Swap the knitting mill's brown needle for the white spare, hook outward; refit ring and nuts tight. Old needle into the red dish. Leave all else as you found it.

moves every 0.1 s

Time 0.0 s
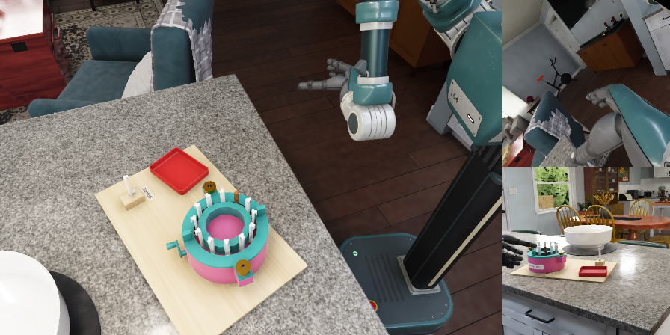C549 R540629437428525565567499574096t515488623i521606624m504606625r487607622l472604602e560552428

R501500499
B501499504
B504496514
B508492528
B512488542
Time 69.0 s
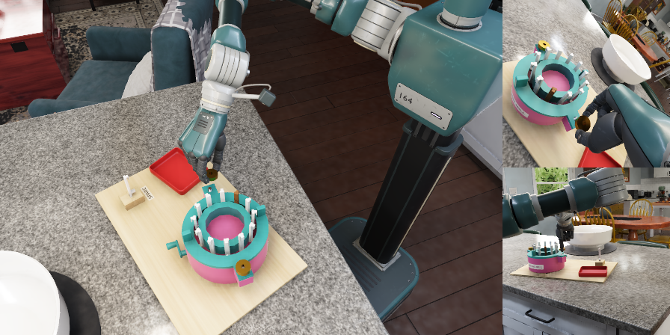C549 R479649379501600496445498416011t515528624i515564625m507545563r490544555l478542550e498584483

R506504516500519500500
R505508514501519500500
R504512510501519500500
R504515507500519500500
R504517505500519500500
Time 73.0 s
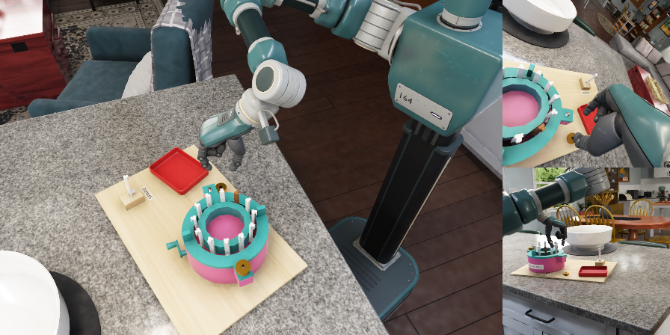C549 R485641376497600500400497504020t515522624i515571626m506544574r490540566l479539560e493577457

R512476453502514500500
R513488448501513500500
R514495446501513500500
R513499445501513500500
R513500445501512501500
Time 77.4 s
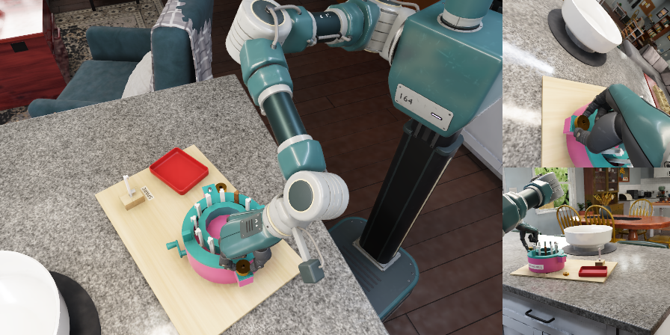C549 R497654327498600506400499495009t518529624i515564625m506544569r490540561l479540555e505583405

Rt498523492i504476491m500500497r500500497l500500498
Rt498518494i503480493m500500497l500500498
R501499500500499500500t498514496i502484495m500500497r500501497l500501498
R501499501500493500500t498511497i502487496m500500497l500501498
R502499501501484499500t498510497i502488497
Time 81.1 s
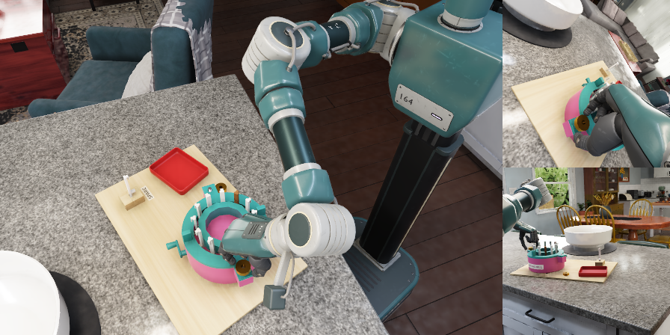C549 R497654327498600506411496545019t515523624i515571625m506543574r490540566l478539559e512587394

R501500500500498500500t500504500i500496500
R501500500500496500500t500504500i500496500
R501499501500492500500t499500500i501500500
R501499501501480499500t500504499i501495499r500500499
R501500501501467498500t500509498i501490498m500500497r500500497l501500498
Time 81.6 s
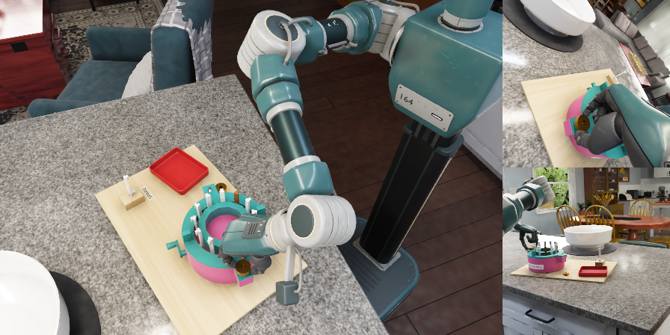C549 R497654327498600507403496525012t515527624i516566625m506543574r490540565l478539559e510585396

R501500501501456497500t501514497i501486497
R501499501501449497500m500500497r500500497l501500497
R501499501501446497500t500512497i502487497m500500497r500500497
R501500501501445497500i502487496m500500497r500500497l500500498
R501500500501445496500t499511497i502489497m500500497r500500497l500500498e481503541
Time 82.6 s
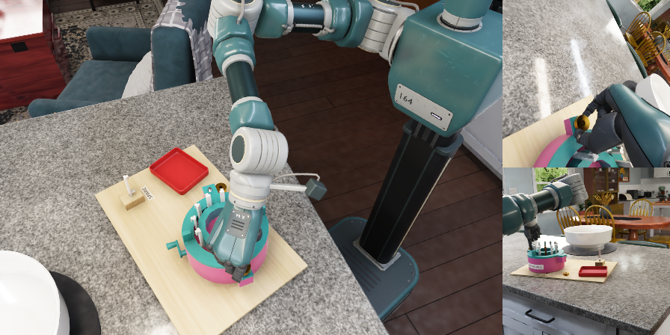C549 R496654327498600506465505407011t516528624i515565625m507544564r490541557l478541552e494585428

Rr499502500
R501500501500500500500t499509498i501491498
Rr500501500
Rt499506498i501494498
R501500500501501500500t499502500i500498500
R501500500501503500500t500499500i500501500
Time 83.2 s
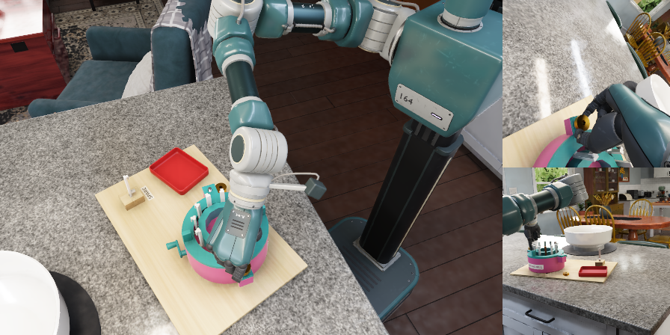C549 R496654327498600506465505407012t516528624i515566625m507544564r490543557l478541551e494585428

R502500500500506500500t500498500i500501500
R502500500500511501500t500498500i500502500
R502500500500522501500t500497500i500502500
R502499500500534502500t500497500i500503500
R503499500499544503500
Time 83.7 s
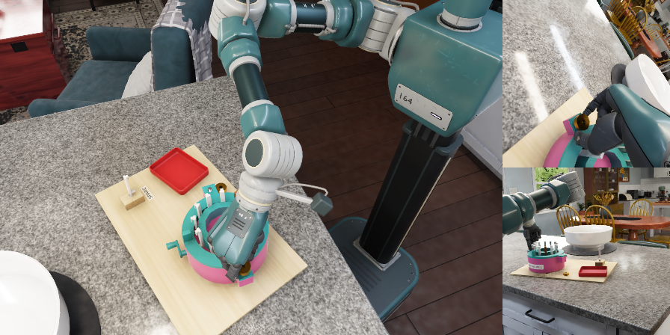C549 R496654327499600507437505422017t516525624i515569625m507544564r490543557l478541551e496583423

R503499499499550504500m500500502r500499501l500499501
R502500499499552504500m500499505r500500503l500499504
R502499499499553503500t499499500m500499507r500498506l500499503
R502500500499553503500m500500506r500499504l501499506
R502499500499551503500m499500505r500500503l501499504
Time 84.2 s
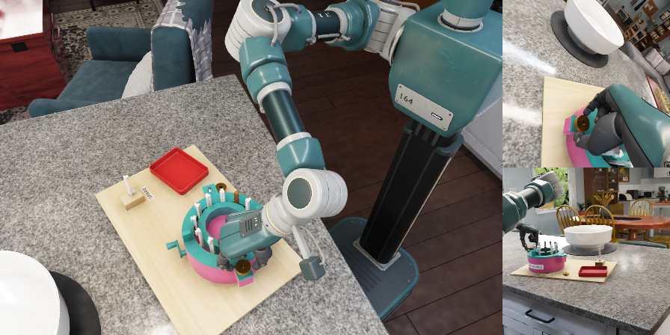C549 R496654327499600506400499502019t515523624i515571625m507543571r490541562l478540556e506583403

R503499500500541503500m499500502r500500502l501499503
R503500500500529502500m500500502r500500502l500500502
R502500500500515501500r500500502
Rr500500502
Rr500499501
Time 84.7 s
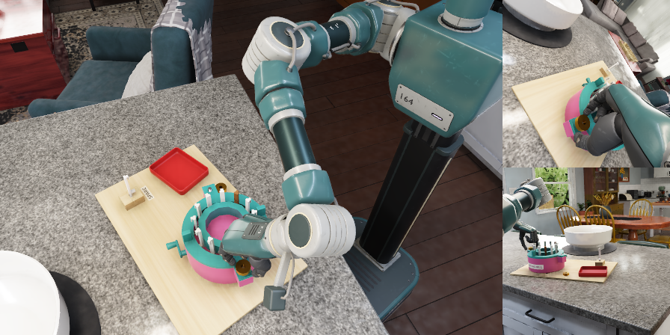C549 R497654327498600507411495545019t515523624i515571625m506543574r490541565l478539560e512587394

hold
Rt500502500i500497500
Rt500505500i500495500
R501499500500499500500
R501499500500496500500i500496499
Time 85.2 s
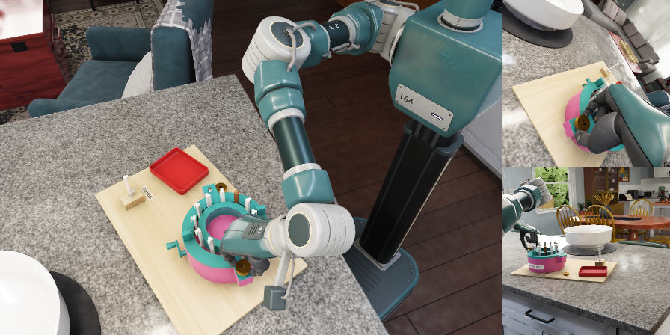C549 R497654327498600507410496544013t515527624i515567626m507543574r490540566l478539560e512587394

R501499501500492500500t501507499i501492498m500500498r500500498l501500498
R501500501500480499500t501512497i502487497m500500497r500500497
R501500501501466498500t501513496i502487496m500500497r500500497l501500497
R501499501501455497500t500513496i501486496m500500497r500500497
R501499501501449497500t500512497i501488497m500500497r500500497l501500497
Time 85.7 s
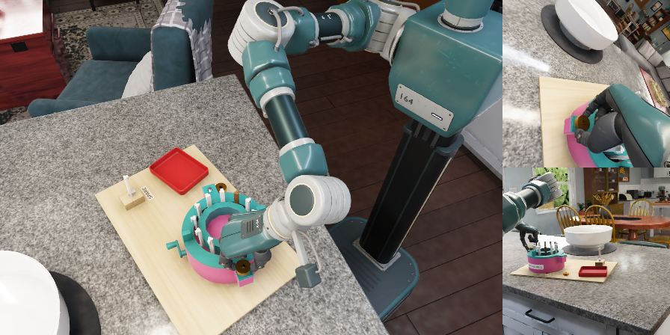C549 R497654327498600507400499492010t516529624i515565625m507543570r490540562l479539556e506583403

R501499501501447497500m500500497r500500497
R501499500501446497500t499511497i502489497m500500497r500500497l500500498
R501500500501445497500t498508498i501491498m500500497r500501497l500500498e481504541
R501500500501447497500t498505499i501493499m500500497
R501499500501458497500t498504499i501495499m500501498l500501499
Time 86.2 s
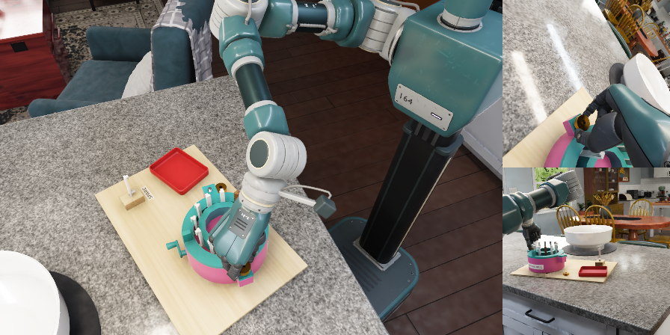C549 R496654327497600507448505415011t516528624i515565626m507544565r490541558l479539553e496582424

R501500500500471498500t498502499i501496499m500501500r499502500
R501500500500485499500i501497499m500500503r499501502l500501501
R501500500500495499500t498502499m500500504r500500503l500500502
Rt498503499i501496499r500499503l500500503
Rt499508498i501491498r500500501l501500501
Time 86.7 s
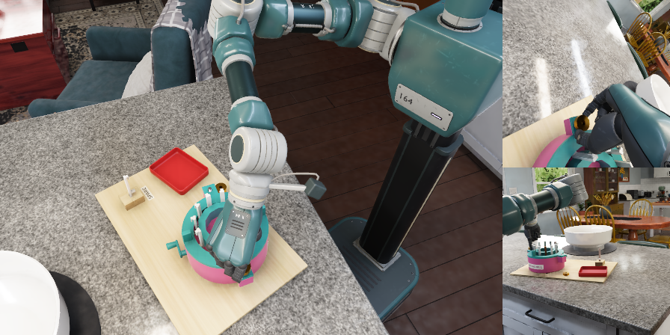C549 R496654327498600506465505406012t515528624i516565625m507544568r490541561l478540555e494585428

Rt500513497i502487497m500500498r500501499l501500499
Rt500514496i502486496m500500497r500501497l500501498
R502500501t500513497l500501498
R502501501t499511498i501489497m500500497r500501497l500501498
Rt499509498i501490497l500501498
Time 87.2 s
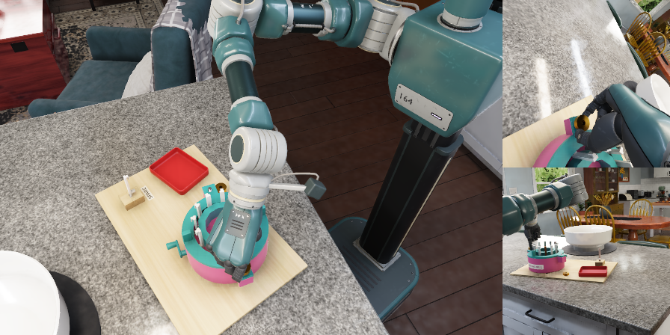C549 R496654327498600506465505407011t515529624i515565625m507544564r490542557l478541552e494585428

Rt499507498i501492498m500501498
Rt499505499i501494499
Rt500503499i501495499m500500501r500500501l501499501
Rt500502500i501497500
R502501500500502500500t500501500i500499500m500499500r500500499l500501500
R502501500500505500500t500499500i500501500m500500499r500500499l500501499
R502501500500508501500t500498500
R502500500500516501500t500497500i500502500
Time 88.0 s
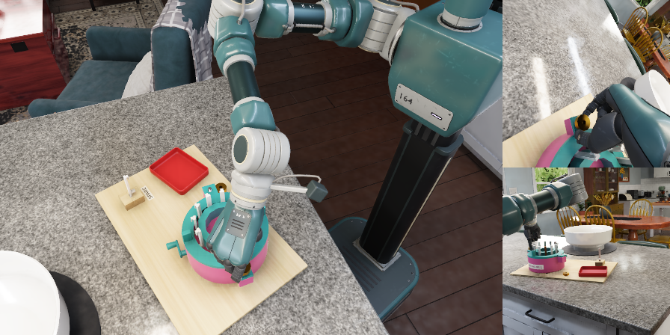C549 R496654327498600506459505409014t515527624i515567626m507545563r490542557l478542551e494585427

R502500500500528502500t500497500i500503500
R502500500500539502500t500497500i500503500
R503499499499547503500
R502499499499551504500m500499503r500499502l500499501
R502499499499553504500m500500506r500499504l501498505
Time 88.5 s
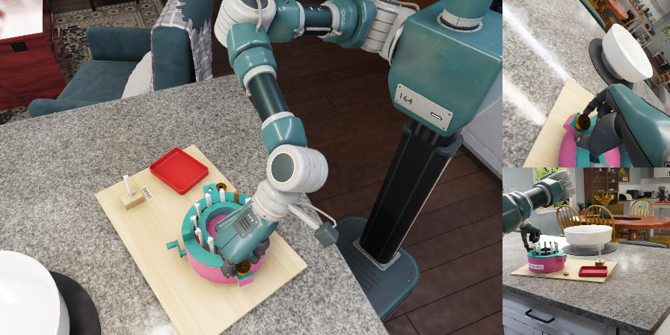C549 R496654327499600506410502456019t515524624i515571626m507544564r490542557l478542552e500582414

R502499499499553503500m499499507l500499503
R502499500499554503500t500499500m499500506r500499506l501498503
R502499500499547503500m500500505l501498503
R503499500500535503500m500500502r500499504l501499504
R502499500500521502500m500500502l500500503
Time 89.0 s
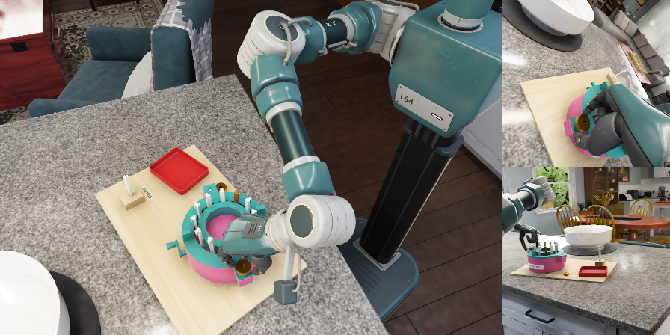C549 R497654327498600506407496537019t515523624i515571626m506544573r490540565l479539558e511586395

R501500500500509500500
R501500501r500500501
R501500501500500500500
hold
hold
R501499500t501505500i500494500
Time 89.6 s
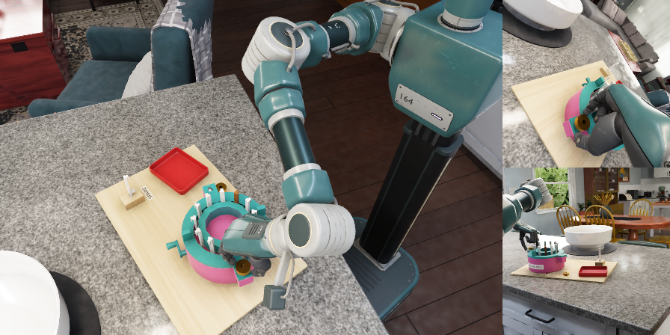C549 R497654327498600506411495545019t515523624i515571626m506543574r490540566l479539559e512587394

R501499500500498500500
R501499500500496500500t500501500i499498499
R501499500500492500500t500504499i500494498m500500499r500500499l500500499
R501499500501480499500t500509498i501490497m500500497r500500497l500500498
R502499500501467498500t501514496i502486496l501500497
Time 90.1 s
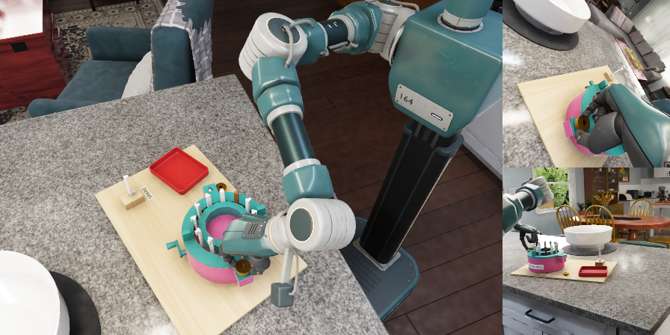C549 R497654327498600507405496532011t515528624i515566625m506544573r490540565l479539558e510585396

R501499501501455497500t501512497m500500497r500500497
R501499501501449497500m500500497r500500497l501501497e477488540
R501499501501446497500m500500497
R502499500501446497500m500500497r500500497l500500498
R502499500501446496500t499512497m500500497l500500498
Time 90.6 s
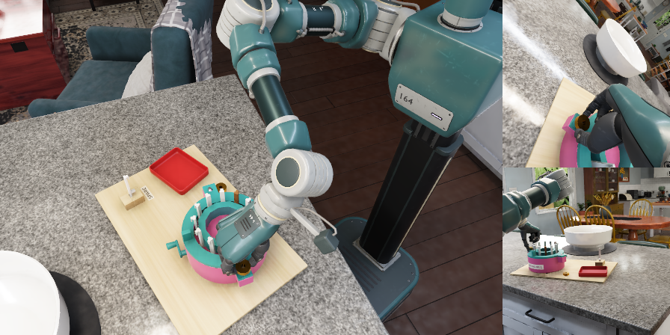C549 R496654327498600507415502447010t516529624i515565625m507544568r491540560l479540554e499581416

R502500500501448496500m500500497r499500497l500500498
R501499500500458497500
R501499500500471498500t499511497m500501497r500501498l500501498
R502499500500485499500
Rt499510497i502488497l500501499
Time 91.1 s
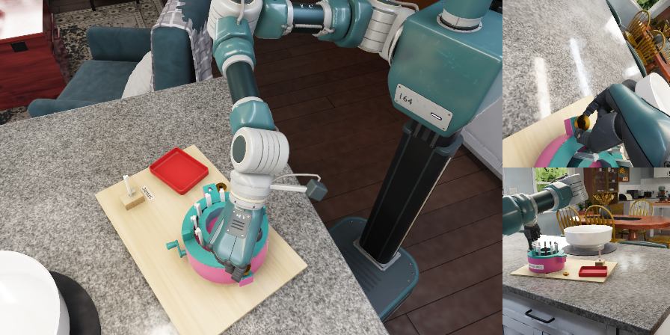C549 R496654327498600506464505407011t516529624i515565625m507545563r490541557l479541551e494585428

Rt499509497i502489497r499502499l500501499
hold
Rt499507498i501492498r500501500
R501500500500501500500t500502500i500497500r501499500
R501500500500503500500t500499500i500501500l500499501
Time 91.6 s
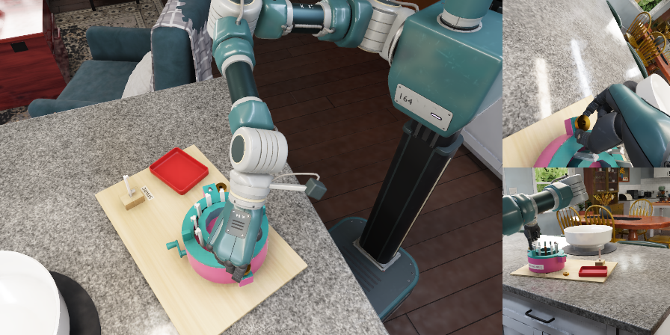C549 R496654327498600506464505407012t515528624i515565625m507545563r490542556l478542551e494586428

R502500501500506500500t500499500i500501500r500499500
R502500501501511501500t500499500i500502500
R502500500500522501500t500498500i500502500
R502500499500534502500t500497500i500502500e510489478
R502499500499544503500
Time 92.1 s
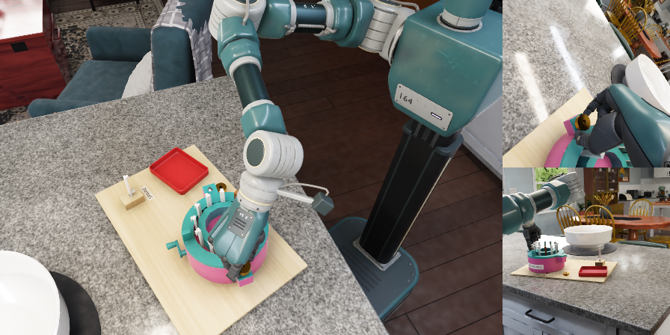C549 R496654327499600507437504422016t515525624i515569625m507545563r490541556l478541551e496583423

R502499500499550504500
R502499500499553503500t500499500m500499504r500500503l501500502
R502499499499553503500t500499500m500499506r500499504l501499503
R502500499499553503500i500501500m500500506r500499506
R502500500500551503500t500499500m500500506l500499505
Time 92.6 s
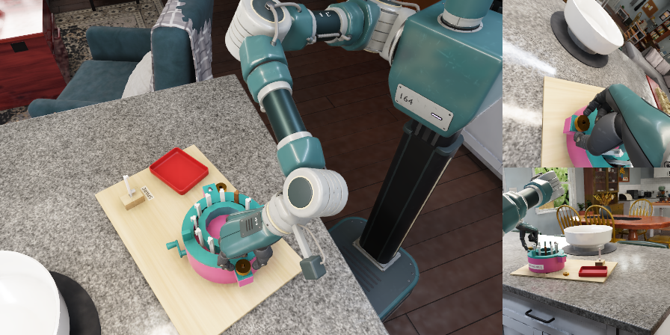C549 R497654327499600506400498502018t515524624i515570625m507544568r491540561l479540554e506582403

R502500500500541503500m500500502r500500504
R502500500500529502500m500500502r499501503l500500504
R502500500500515501500m500500502r500500502
hold
Rm500500502r500500501
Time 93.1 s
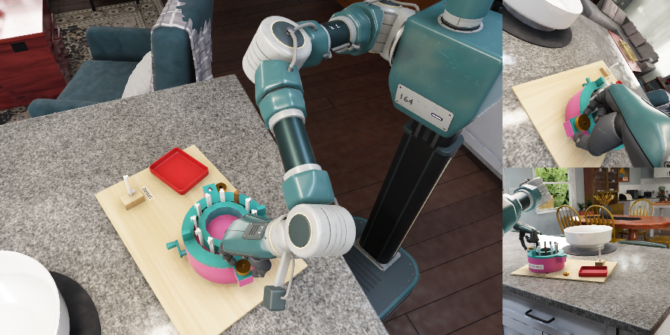C549 R497654327498600506411496545019t515523624i515571625m507543573r490540566l478539559e512586393

R501499501
Rt500502500i500498500
Rt500504500i500496500
R501500500500499500500i500496500
R501500501500496500500t500501500i500498500
R501500501500492500500t500505499i501494499m500500499r500500499l501500499
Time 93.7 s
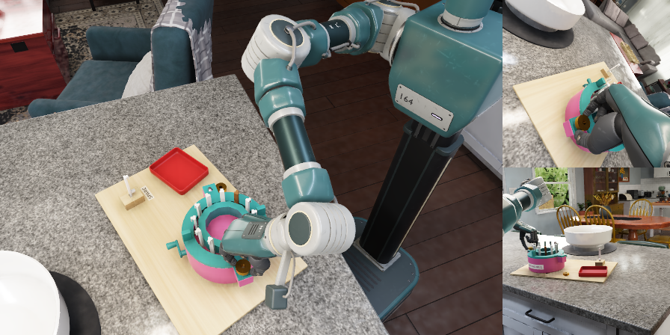C549 R497654327498600506409496542014t515527624i515567625m507543574r490540566l478539559e512586394

R501499501501480499500t501511497i502489497m500500497r500500497l501500497
R501499500501466498500t501513497i502487497
R501499501501455497500m500500497r500500497l501500497
R501499501501449497500m500500497r500500497
R501499500501446497500t500512497i501487496m500500497r500500497l500500498
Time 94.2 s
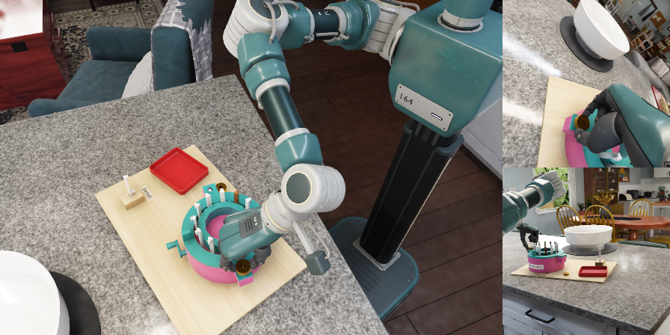C549 R497654327498600507404500473010t516529624i516565625m507543569r490540561l479539555e504581407

R501500500501446497500i501488496m500500497r500500497l500500498
R501500500501446496500t499510497i501489497m500500497r500500497l500500498
R502499500501448496500t499509498i502491498m500500497r500501497l500501498e484508536
R502499500500458497500m500500497l500501498
R501499500500471498500t499508498m500501498
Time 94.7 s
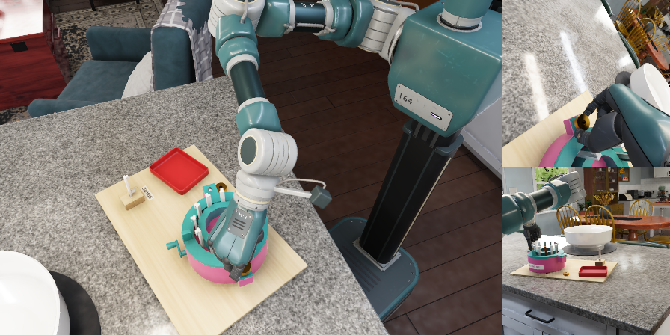C549 R496654327498600507457505410010t516529624i515566625m507544564r490541557l479540552e495583426

R501500500500485499500t499507498i501491498r499501499l500501499
Rt499506498i501493498m500501499
R502499500t499505499r500502499
Ri501494499m499500500
Rt499508498i501491498r500501500
Rt499510497i501489497
Rt499509498i501491498
Rt499507498i501493498r500501499
Rt499506498
Rt499505499i501494499r499500500
R502499500i501493499m500500501r500499501
Rt499509498i502490498
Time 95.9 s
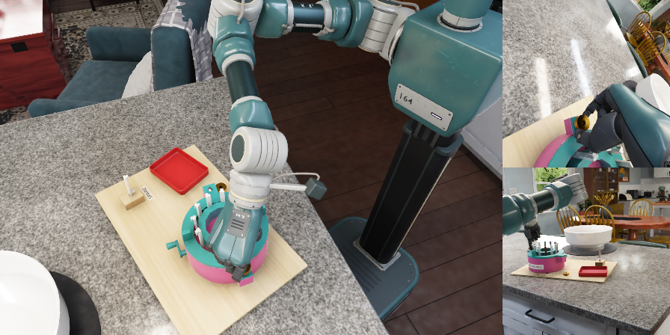C549 R496654327498600506464505407011t516529624i515566625m506544564r490542557l478541551e494585428

Rt500505499i501495499
R502499500500501500500t500499500i500500499m500500499r500501499
R502499500500504500500i500501500m500500499
R502500500500508500500t500498500i500502500
R502500500500516501500t500498500i500502500
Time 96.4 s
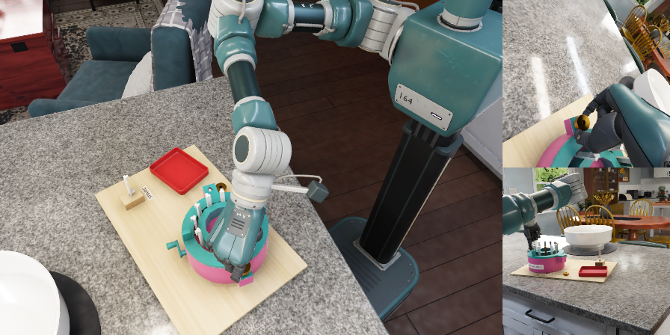C549 R496654327499600506457505410014t516527624i515568625m506544563r490543556l478541551e494584427

R502500500500528502500t500497500i500503500
R502499500499539503500i500502500
R502499500499547503500t500498500m500500503r500499502l500499502
R502499500499552503500t500498500m500500506r500500504l501497503
R502500499499553504500m500498507r500498505l500499505e524497455
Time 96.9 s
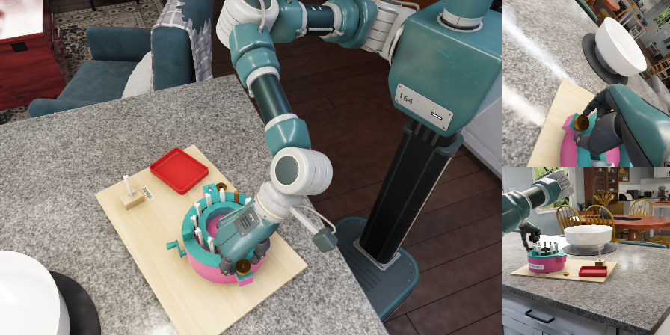C549 R497653327499600506406501465019t515524624i515570625m506544567r490543559l479539554e500581414

R502500499499553504500m500499507r500499503l500499503
R502499500500553504500m500500502r500497504l500500502
R502499500500547502500m500500502l501500502
R502500500500535502500m500500502r500499503
R502500500500521501500l500500502
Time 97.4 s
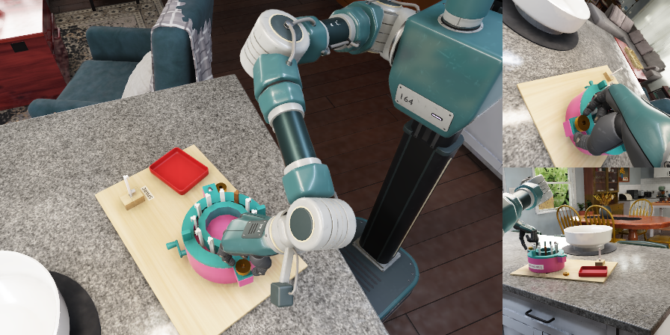C549 R497653327498600507409496541019t515523624i515571625m506543573r490539564l479539558e511584395

R502500501500509501500m500501502l500500502
Rr500501501
hold
R501500500500500500500
R501500500t500505500i500496500
R501500500500499500500
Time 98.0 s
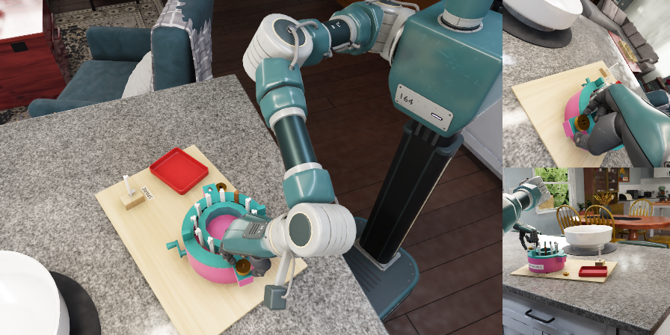C549 R497654327498600507411495545018t516524624i515570625m506544574r490540566l479539559e513585393

R501499501500497500500i500496500
R501499501500495500500t500504499i500496499
R501499501500487499500t500508498i501491498m500500497r500500498l500500498
R501499500501473498500t501513496i502487496r500500497l501500497
R501499500501460498500m500500497
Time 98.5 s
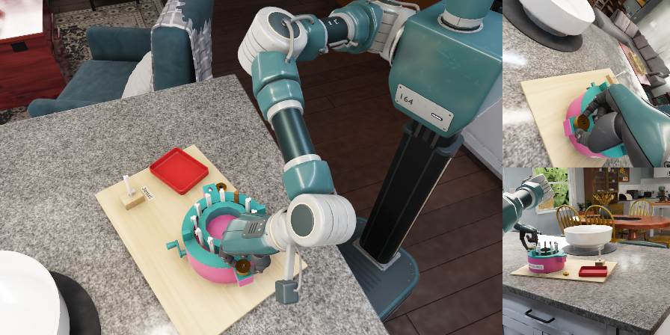C549 R497654327498600507403497526010t516529624i516566625m506544572r490540564l479539558e510583398

R501499501501452497500t500512497i501487497m500500497r500500497l501501497
R501499501501448497500m500500497r500500497
R501499500501446497500m500500497l500500498
R501500500501445496500t499511497i502489497m500500497r500500497l500500498
R501500500501446496500t499508498i502492498m500500497l500500498
